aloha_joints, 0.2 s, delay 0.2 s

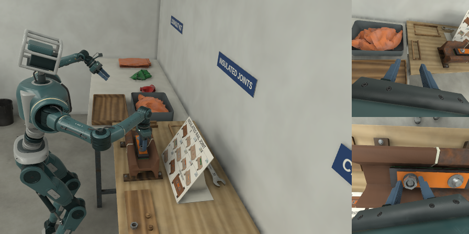R joints 84 56 -79 92 -93 96 -148, 493 -319 134, -1 0 -100, -5 100 0, 41. L joints 71 88 -43 125 -85 66 15, 440 309 320, 67 -32 -66, -43 -90 1, 50. Torso joints 396. Base. Camera 17 -1610 1018, 41 80 -45, 91 -41 9
[1.244, 1.536, -0.759, 2.182, -1.491, 1.151, 0.261, 0.45, 1.463, 0.980, -1.385, 1.603, -1.622, 1.671, -2.577, 0.37, 0.396, 0.000, 0.000, 0.000]

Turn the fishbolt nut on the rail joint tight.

[1.245, 1.536, -0.759, 2.182, -1.491, 1.151, 0.261, 0.45, 1.463, 0.980, -1.385, 1.603, -1.622, 1.671, -2.577, 0.17, 0.396, 0.000, 0.000, 0.000]
